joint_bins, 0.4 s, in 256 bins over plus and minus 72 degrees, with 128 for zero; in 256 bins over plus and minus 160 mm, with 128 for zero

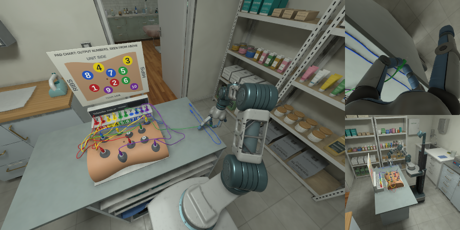R joints 84 -53 32 97 -8 53 155, 436 -344 893, 0 10 -100, -100 -1 0, 5, tips 0 -12 158, 113 0 147, 0 13 157, -111 0 148. Torso joints 591. Base. Camera 15 132 1566, 65 -27 -71, -38 -93 0

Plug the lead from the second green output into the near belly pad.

128 128 129 129 128 126 128 0 128 128 128 128 128 128 128 128 128 128 128 128 128 128 128 128
